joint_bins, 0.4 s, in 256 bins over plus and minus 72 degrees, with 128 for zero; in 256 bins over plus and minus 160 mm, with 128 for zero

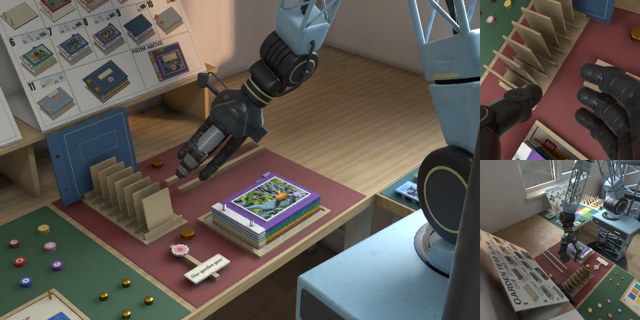R joints 11 23 5 135 86 35 -26, 600 108 86, 34 56 -75, 57 -76 -31, 40, tips 0 -33 176, 30 30 178, 0 30 178, -30 31 178. Torso joints 361. Camera -335 735 747, 68 -54 -50, -62 -78 0

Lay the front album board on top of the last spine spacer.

138 150 128 112 131 163 96 67 128 128 128 128 128 128 128 128 128 128 128 128 128
